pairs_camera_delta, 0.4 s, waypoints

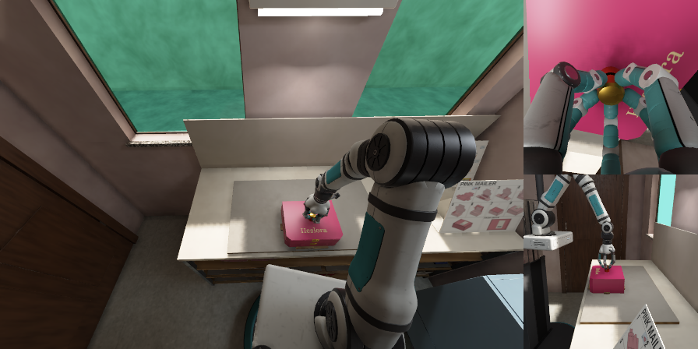R 249 199 853, 0 66 75, -54 63 -55, 25, tips 0 -20 146, 20 -6 146, 12 17 146, -12 16 146, -20 -6 146. Base. Camera 921, 0 -66 -76

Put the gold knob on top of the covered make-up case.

position x=+1 y=+0 z=+0 rotation rx=-0.1 ry=+21.9 rz=+25.2 grip=-15 thumb thumb_x=+0 thumb_y=+10 thumb_z=-5 index index_x=-15 index_y=+3 index_z=-8 middle middle_x=-10 middle_y=-12 middle_z=-8 ring ring_x=+8 ring_y=-12 ring_z=-8 little little_x=+16 little_y=+3 little_z=-9 | base forward=+0 left=+0 turn_left=+0.0
